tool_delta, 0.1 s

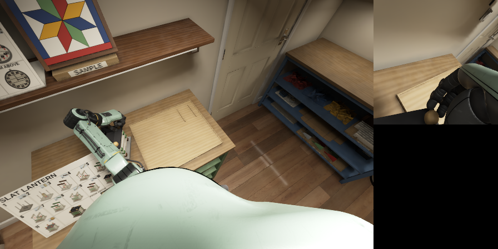R -397 747 483, 0 100 0, 57 0 82, 19, tips 11 38 147, 32 76 149, 8 75 149, -13 51 67. Base. Camera 936, 0 83 55, 100 0 0

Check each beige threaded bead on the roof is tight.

R500500500500500500506t502497499i500503499m500502500r500500500 B500500500
